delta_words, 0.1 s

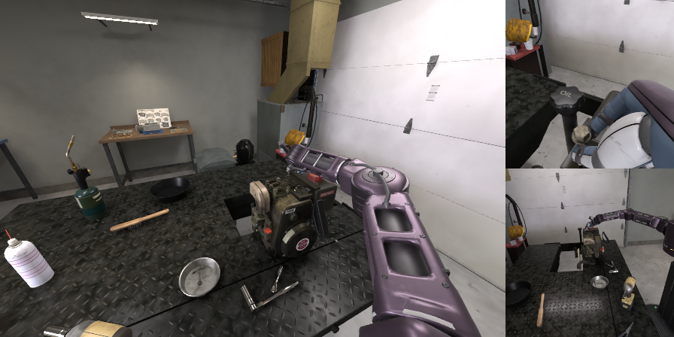R 158 342 694, -35 76 55, 84 -1 54, 0, tips 13 32 104, 14 48 106, 6 37 56, -8 34 50, -18 34 46. Base. Head -32 26. Camera 683, 0 44 90, 100 0 0

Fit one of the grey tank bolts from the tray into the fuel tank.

R right 1 down 2t501506498i501494498m500500500l501500499 B500500500
